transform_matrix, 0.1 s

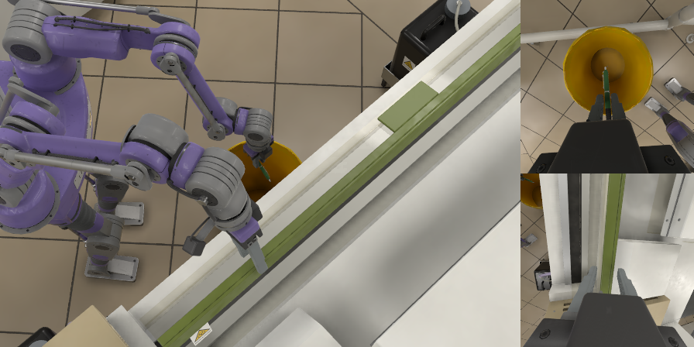R 528 -410 1291, 22 -22 -95, 67 -67 31, 36. L 504 102 526, 0 0 -100, -71 -71 0, 13. Camera 571 -772 2540, -3 38 -92, 100 5 -1
right matrix: 0.707 0.671 0.223 0.528 0.707 -0.672 -0.220 -0.410 0.002 0.313 -0.950 1.291; gripper: 0.036
left matrix: 0.708 -0.706 0.001 0.504 -0.706 -0.708 0.002 0.102 -0.001 -0.002 -1.000 0.526; gripper: 0.013

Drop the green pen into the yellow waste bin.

right matrix: 0.707 0.681 0.189 0.529 0.707 -0.681 -0.190 -0.413 -0.001 0.268 -0.963 1.280
left matrix: 0.708 -0.706 0.001 0.504 -0.706 -0.708 0.002 0.102 0.000 -0.002 -1.000 0.526; gripper: 0.036
